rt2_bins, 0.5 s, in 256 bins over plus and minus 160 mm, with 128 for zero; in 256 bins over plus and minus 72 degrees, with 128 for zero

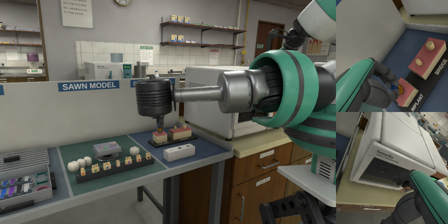R 392 -30 333, 0 0 -100, 100 0 0, 96, tips 15 -12 123, 21 106 124, 4 106 125, -13 107 122, -28 104 102. L 524 442 96, -2 0 -100, -100 0 2, 5, tips 15 -36 124, 24 -54 125, 5 -58 125, -10 -42 56, -22 -42 51. Base. Camera -468 551 411, 96 -14 -24, -14 -99 2

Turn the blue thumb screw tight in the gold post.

0 128 128 128 128 128 128 0 128 128 128 128 128 128 128 128 128 128 128 128 128 128 128 128 129 129 128 127 62 255 127 135 131 129 125 129 128 125 130 128 126 127 128 128 128 128 128 128
